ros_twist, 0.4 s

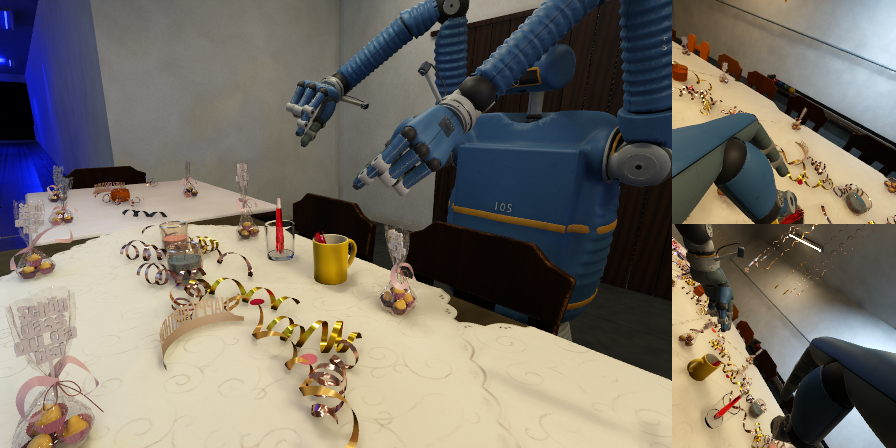R 557 -431 315, 56 5 -82, 67 56 49, 18, tips 26 44 198, 28 106 200, 11 70 120, -19 65 106. L 677 -38 237, 48 -61 -63, -74 -67 9, 15, tips 26 -46 198, 29 -104 200, 11 -70 120, -18 -65 106. Camera 1219 521 340, -62 -74 -25, -77 64 0

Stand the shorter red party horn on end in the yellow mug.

finished: true
